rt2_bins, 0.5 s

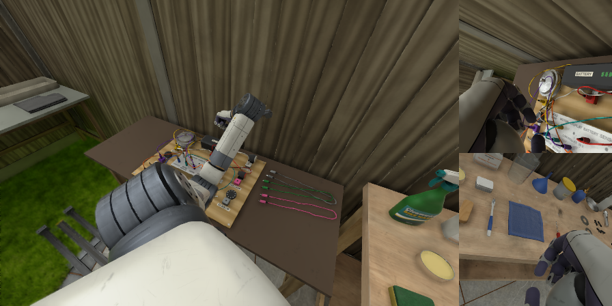R 393 -471 1202, -1 0 -100, 100 0 -1, 6, tips 18 32 106, 18 62 108, 7 44 74, -10 40 66, -22 39 59. L 394 598 1099, -29 16 -94, -18 -98 -11, 7, tips 18 -31 106, 18 -63 108, 6 -44 74, -10 -40 66, -21 -39 60. Base. Head 58 43. Camera 95 69 1558, 38 62 -69, 85 -52 0

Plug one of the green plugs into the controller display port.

0 128 128 128 128 128 128 237 128 128 128 128 128 128 128 128 128 128 128 128 128 128 128 128 124 130 126 134 123 237 128 128 128 128 128 128 128 128 128 128 128 128 128 128 128 128 128 128 128 128
